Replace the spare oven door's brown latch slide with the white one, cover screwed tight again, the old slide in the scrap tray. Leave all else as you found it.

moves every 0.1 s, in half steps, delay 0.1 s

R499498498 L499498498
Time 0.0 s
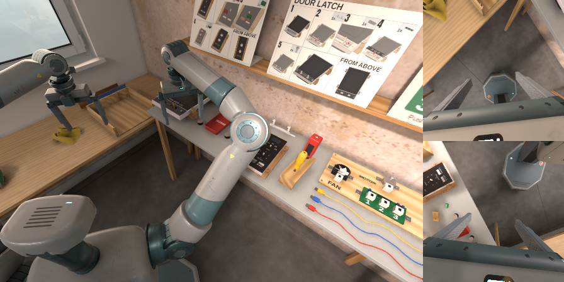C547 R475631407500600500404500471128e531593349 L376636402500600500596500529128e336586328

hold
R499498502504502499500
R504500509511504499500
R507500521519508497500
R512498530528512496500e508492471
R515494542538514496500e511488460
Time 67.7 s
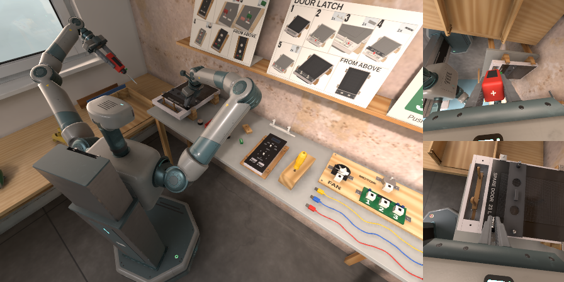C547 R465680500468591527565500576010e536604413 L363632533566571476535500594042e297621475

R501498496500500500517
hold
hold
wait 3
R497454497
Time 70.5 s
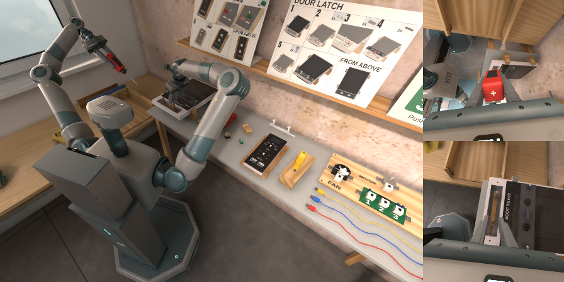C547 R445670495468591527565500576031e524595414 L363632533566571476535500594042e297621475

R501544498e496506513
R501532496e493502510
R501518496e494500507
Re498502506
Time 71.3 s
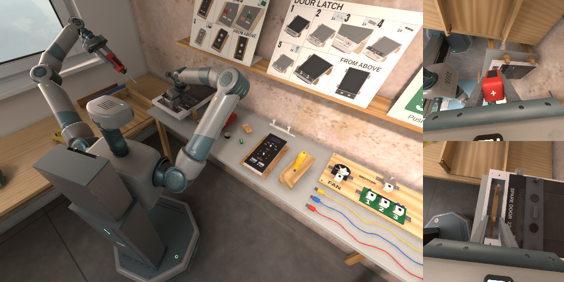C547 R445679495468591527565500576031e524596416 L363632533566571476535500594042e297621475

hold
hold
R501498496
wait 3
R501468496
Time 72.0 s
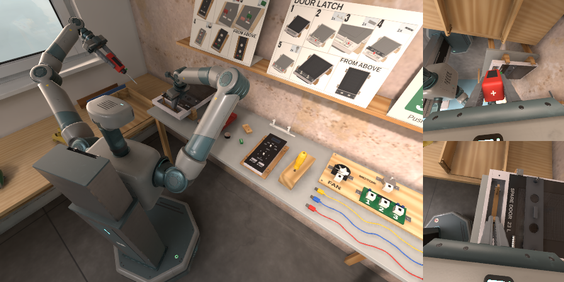C547 R445679495468591527565500576005e524596416 L363632533566571476535500594042e297621475

R503438497
R503414497502502501500
R507408496502506501500
R530422490500520500500
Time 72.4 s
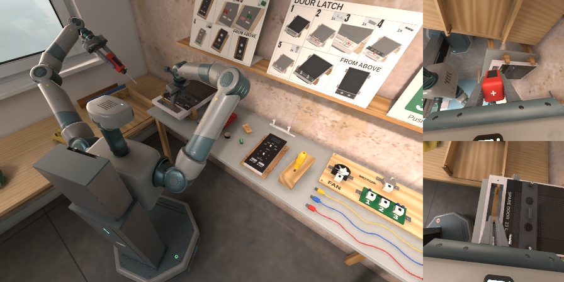C547 R446670494468591528565500576005e524595414 L363632533566571476535500594042e297621475

R558438485500538500500
R588454477500558500500
R606466470500572500500e523478419
R617476467500578500500e539496430
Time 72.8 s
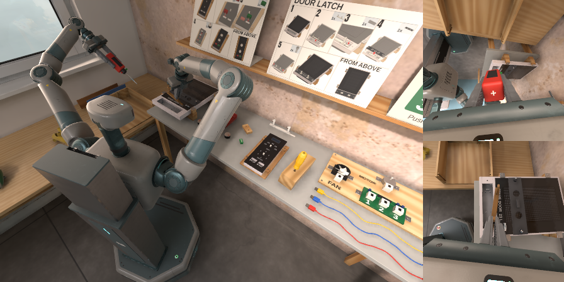C547 R455660492474591534580500560005e525590405 L363632533566571476535500594042e297621475

R624488466501580498500e551514446
R626502467501582498500e553524459
R624516464501582498500e556534470
R625532463500582500500e559544483
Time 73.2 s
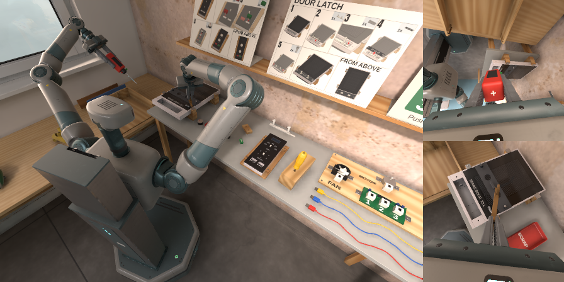C547 R475659487492591542598500518005e532591393 L363632533566571476535500594042e297621475

R625546463500582500500e557546491
R625562461500582500500e554550499
R624572458499584498500e546544500
R622580458499584498500e546550507
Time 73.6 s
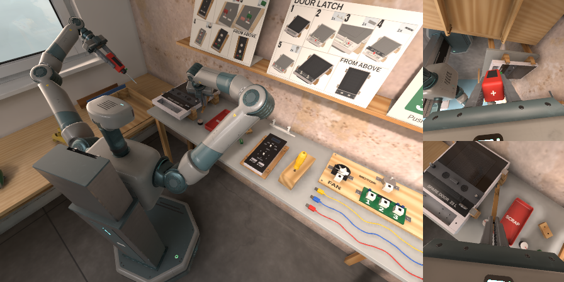C547 R495667482511591541596501472005e542598390 L363632533566571476535500594042e297621475

R615578460501578498500e538544506
R583558470501556498500
R547532480
R517510490
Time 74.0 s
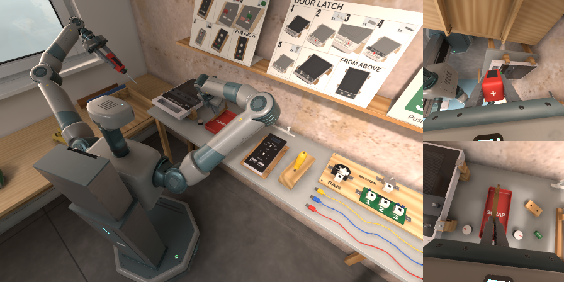C547 R512678476526591533578500437005e549605390 L363632533566571476535500594042e297621475

hold
R501500496500502500500
hold
hold
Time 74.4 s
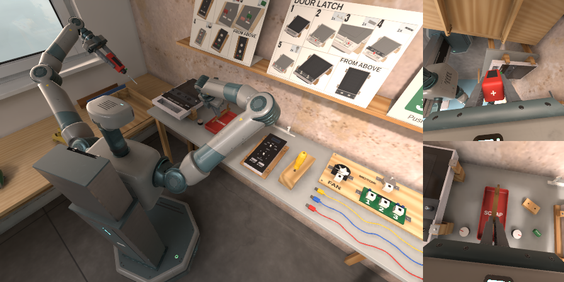C547 R513679476528590532576500435005e549605390 L363632533566571476534500594042e297621475

R501498498
R502510499
R504534499
R504558499
R504572499502498499500
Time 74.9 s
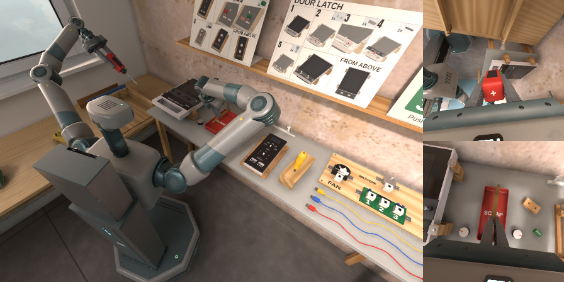C547 R513681476528591532576500435005e550606391 L363632533566571476535500594042e297621475

R503568497
R501552496e507518519
R501532496500500500500e503510513
Re500504508
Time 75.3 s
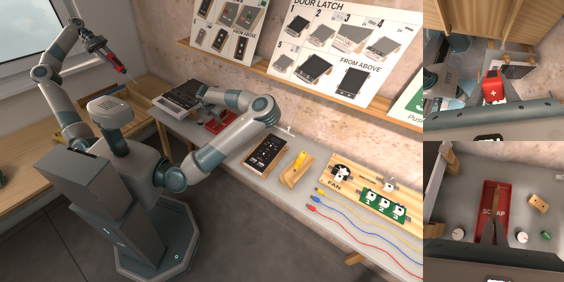C547 R514692476528590533576500435005e552610394 L363632533566571476535500594042e297621475

hold
hold
hold
R501500498500500500525
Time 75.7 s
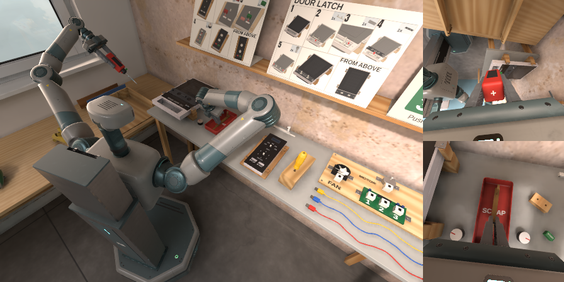C547 R514694476528590533576500435005e552611395 L363632533566571476535500594042e297621475

hold
hold
hold
R501498496
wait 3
R500458494
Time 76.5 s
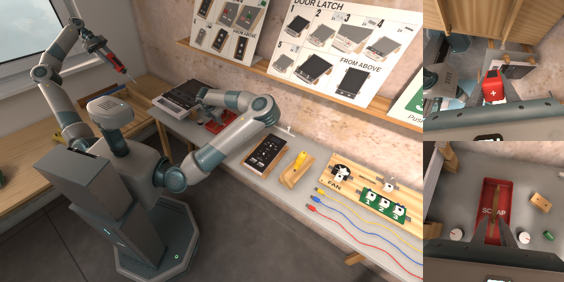C547 R514694476528590532576499435030e552611395 L363632533566571476535500594042e297621475

R496420486500500500506
R479408457
R463424425500500500506e500482454
R457446403e506490450
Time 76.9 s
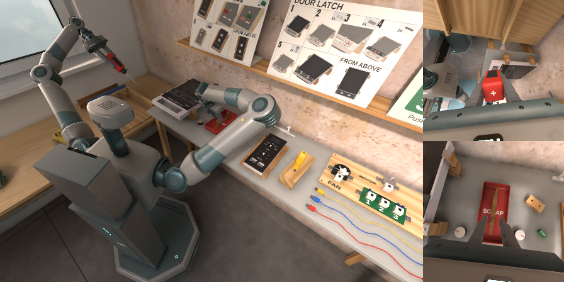C547 R513685474528590533576500435036e551608391 L363632533566571476535500594042e297621475

R467460397e509494444
R493470407502500499500e521508439
R524478422e540536441
R564486441505500497500e555566437
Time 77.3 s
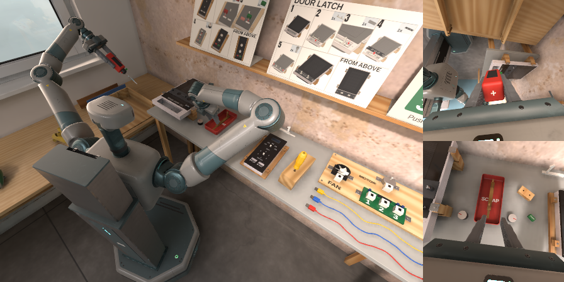C547 R507677459529590534576500435043e552606381 L363632533566571476535500594042e297621475

R596492461505500495503e564582429
R622496474506500493500e562592422
R633496479506502493500e556596420
R638496483508502492500e549600420
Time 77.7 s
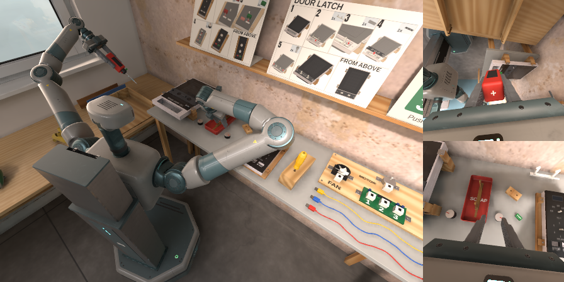C547 R520675451530588536577500436046e562618369 L363632533566571476535500594042e297621475

R640498483508502492500e543600423
R641498488508500492500e537604434
R640500492507500491500e532602445
R637504501507500491500
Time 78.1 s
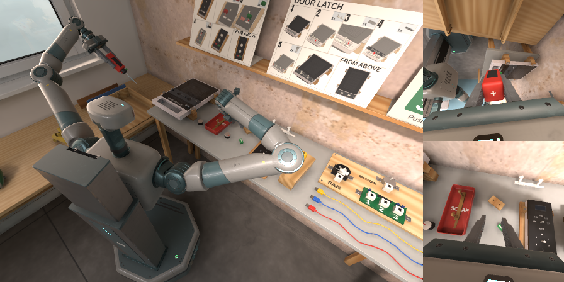C547 R542675449533585540577501436046e570635356 L363632533566571476535500594042e297621475

R634506513
R627512528506502493500
R621516542
R617520558
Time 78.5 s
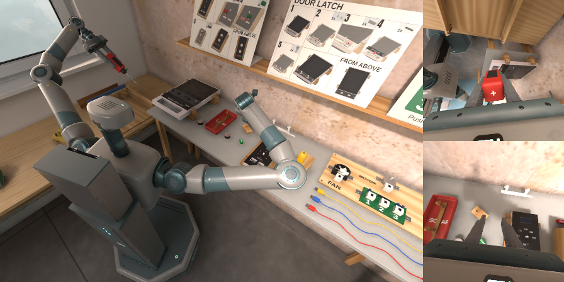C547 R564676451535583543577501436046e574648349 L363632533566571476534500594042e297621475

R613524571
R609526579e501482542
R602524579
R573516558
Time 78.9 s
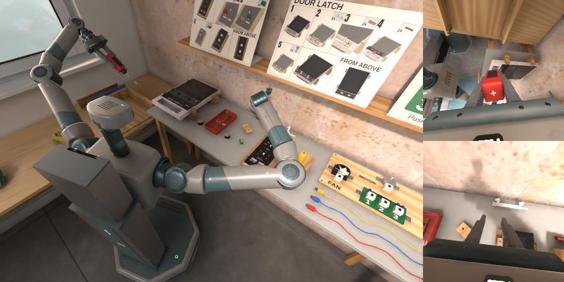C547 R583680462536583543576500435046e574650353 L363632533566571476534500594042e297621475

R541508532
hold
hold
hold
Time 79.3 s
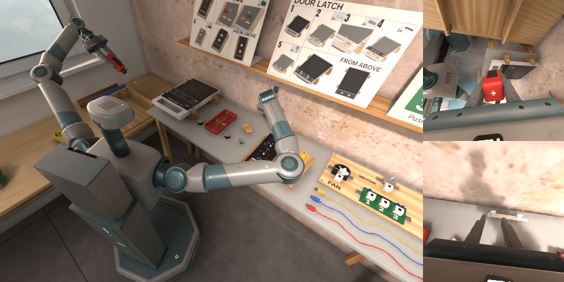C547 R592683469536582543576500435046e574648357 L363632533566571476535500594042e297621475

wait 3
R498496499
R496496499
hold
R498498499
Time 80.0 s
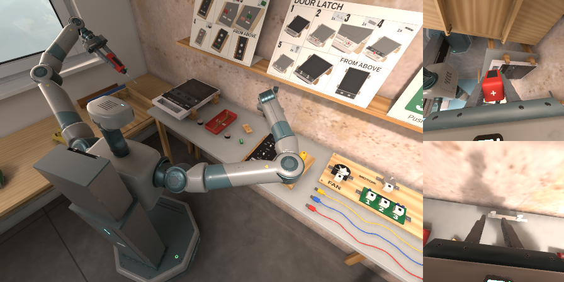C547 R592682469537582544576500435046e574648358 L363632533566571476535500594042e297621475

hold
hold
R512514516
R522530531
R531548538
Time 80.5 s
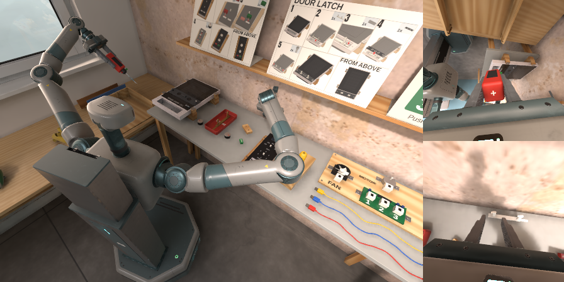C547 R592683470537582544576500435046e574647358 L363632533566571476535500594042e297621475

R531554536501500498500
R523546527
R518534518
R510520509
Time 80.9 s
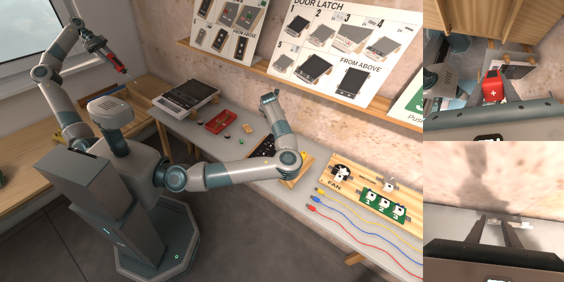C547 R597691476537582543576500435046e575648363 L363632533566571476535500594042e297621475

hold
hold
hold
R499498498500500500460
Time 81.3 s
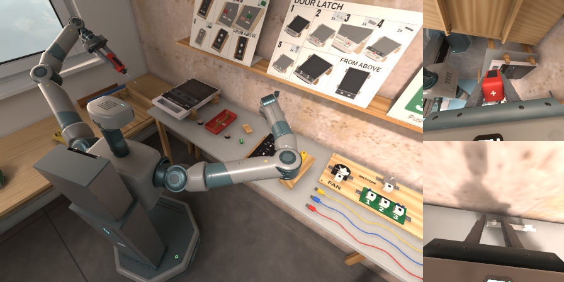C547 R598694478538582544576500435046e575649364 L363632533566571476535500594042e297621475

R499498498500500500460
R499498498500500500475
hold
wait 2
R489472488502500499500
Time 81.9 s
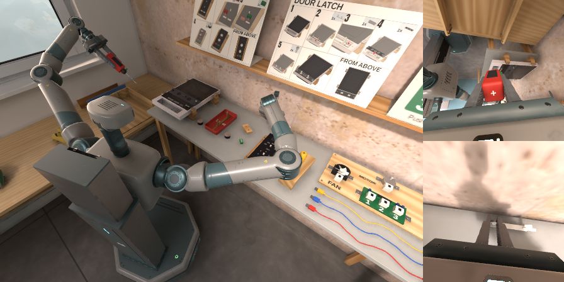C547 R598694478538582544576500435017e575649364 L363632533566571476535500594042e297621475

R474448476505500497500
R447422466513500489500e498496464
R424412462519500483500e496494455
R400416472519500483500
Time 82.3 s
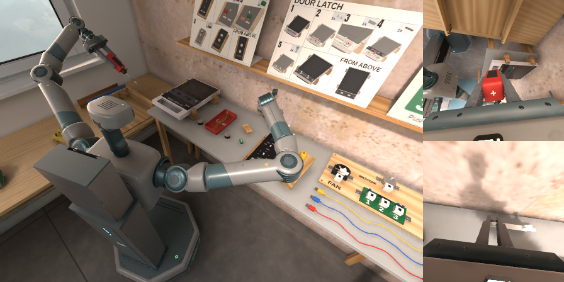C547 R593686474540578547576500435017e575649360 L363632533566571476535500594042e297621475

R383426486516500488500
R372438503
R363446513503500497500
R360450517e475416566
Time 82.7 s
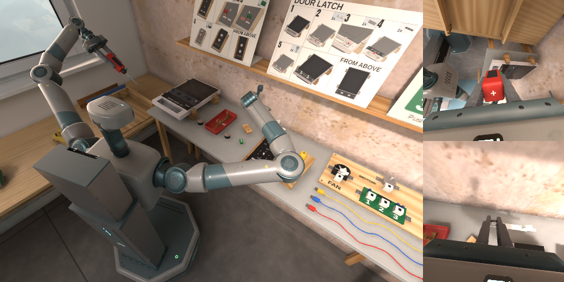C547 R575674472546571554576500435017e574646357 L363632533566571476534500594042e297621475

R358454518e469410572
R358452518e462406576
R358454518e454406581
R360454519e446406582
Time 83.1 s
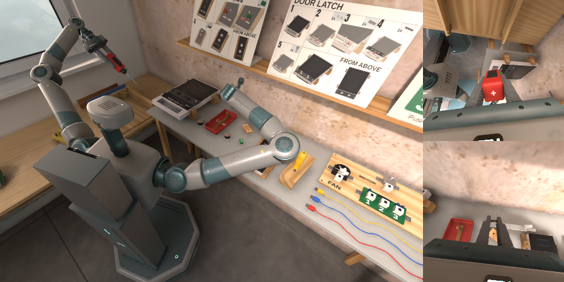C547 R552666475546571554576500435017e569632368 L363632533566571476535500594042e297621475

R359456520e437406584
R359458520e430408584
R359462522e424412586
R360472525e417418589
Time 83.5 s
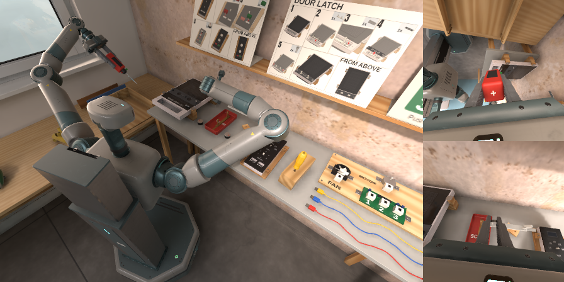C547 R529659479546571553576500435017e560616381 L363632533566571476535500594042e297621475

R361480529e411426593
R361492536e406434596
R362500540e399444598
R361510542e395454601
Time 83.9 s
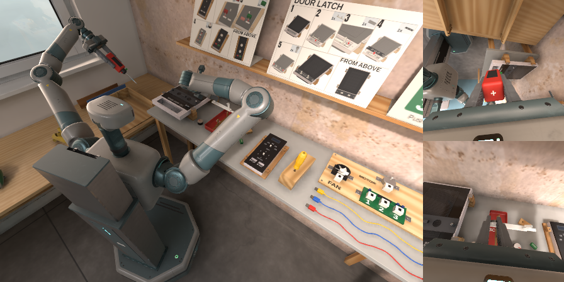C547 R506656484546571553576499435017e545603396 L363632533566571476534500594042e297621475

R361514544e390462602
R360518546e386470601
R362520546e382478595
R362522546e379486590
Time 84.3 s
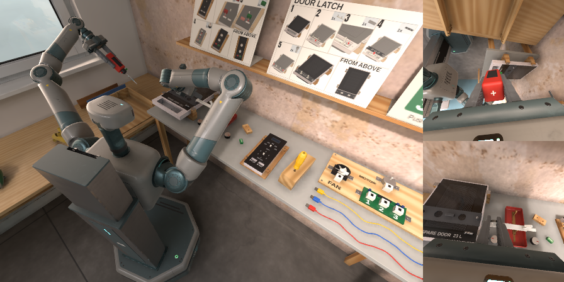C547 R483659492546571553576499435017e527596412 L363632533566571476535500594042e297621475

R362520546e376494586
R362520546e375500583
R362520546e372506576
R362520546e370512569
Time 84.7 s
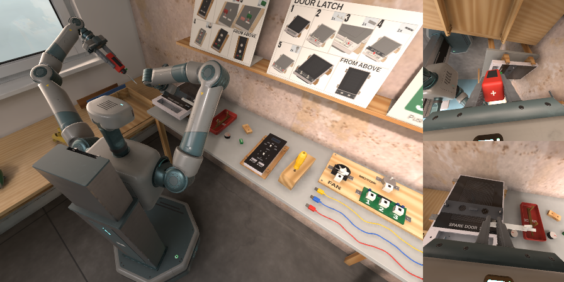C547 R460662500546571553576499435017e506594426 L363632533566571476535500594042e297621475

R362520546
R362520546
R370518542
R406514530
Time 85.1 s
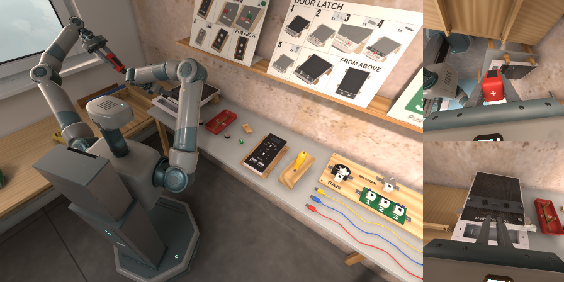C547 R437666508546571553576499435017e484596437 L363632533566571476534500594042e297621475

hold
R484500504
hold
hold
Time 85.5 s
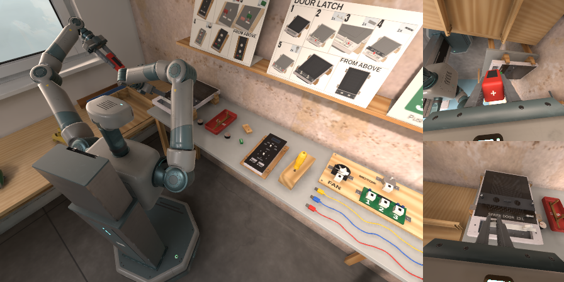C547 R428667511546571553576500435017e473599441 L363632533566571476535500594042e297621475

hold
hold
hold
R505496495
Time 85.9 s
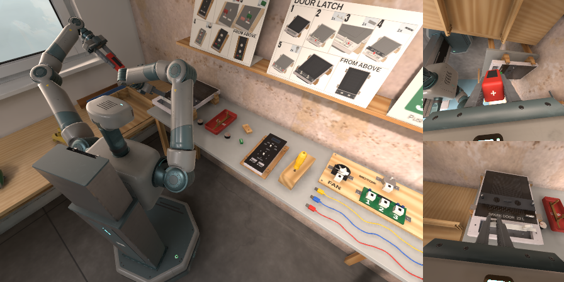C547 R428667511546571553576500435017e473599441 L363632533566571476535500594042e297621475

hold
hold
hold
hold
R501516496
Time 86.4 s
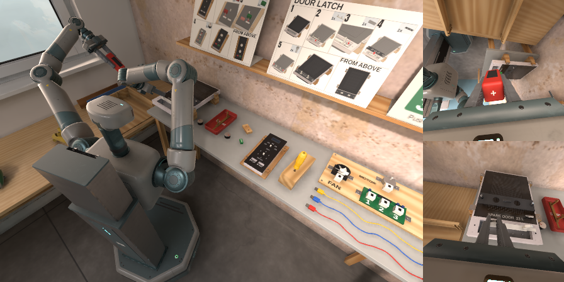C547 R428667511546571553576500435017e473599441 L363632533566571476535500594042e297621475

R501532498
R501540498
R501534498
R503524497
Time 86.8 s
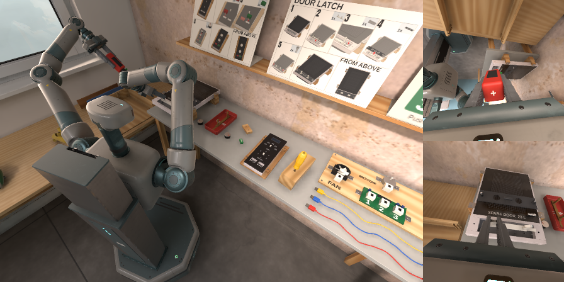C547 R428672511546571554576500435017e473600442 L363632533566571476535500594042e297621475

R504518495
R502512492
R500510492
R498506493498500501500
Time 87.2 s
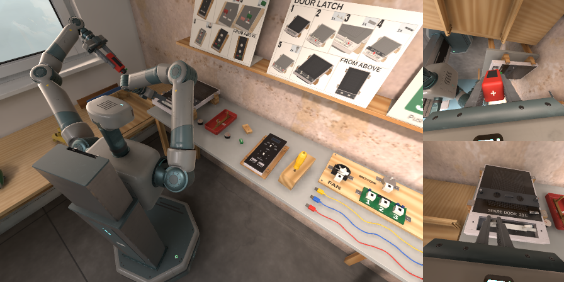C547 R429675510546571554576500435017e473601443 L363632533566571476535500594042e297621475

R498504493497500503500
R499504496494500507500
R501502498492500508500
R502502499489500509500
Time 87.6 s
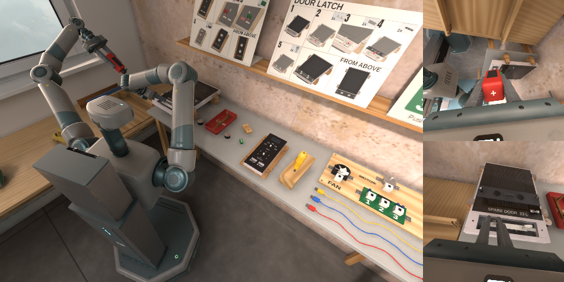C547 R428676510545572552576499435017e473602444 L363632533566571476535500594042e297621475

R502502499489500509500
R502504501489500509500
R502502501491500510500
R502502501492500508500
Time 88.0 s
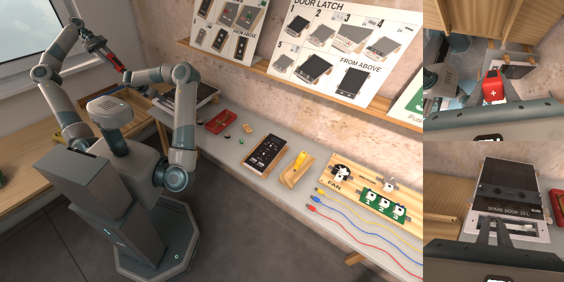C547 R429677511541578547576499435017e476604445 L363632533566571476535500594042e297621475

R504502501492500508500
hold
hold
hold
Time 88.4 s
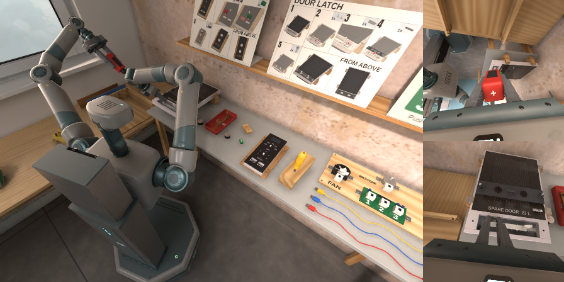C547 R429678511538581544576499435017e479605446 L363632533566571476534500594042e297621475

hold
R501498498500500500525
hold
hold
hold
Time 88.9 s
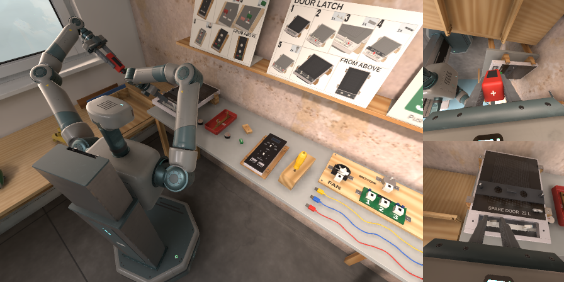C547 R429678511538582544576499435042e479605446 L363632533566571476535500594042e297621475

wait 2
R503454497
R505414495500494500496
R521404493499476502500
R537426488495456503495
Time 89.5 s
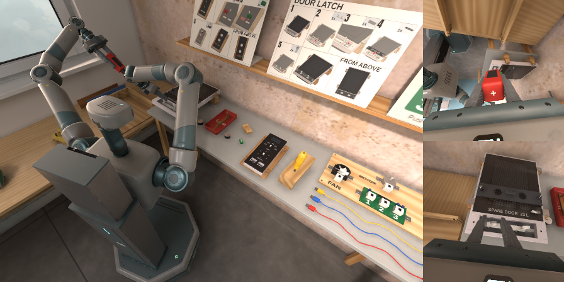C547 R429672512538582544577499436038e480603445 L363632533566571476535500594042e297621475

R552452486495438505500e631498464
R561470484493428504496
R561478482493422504500
R562484478491420502497
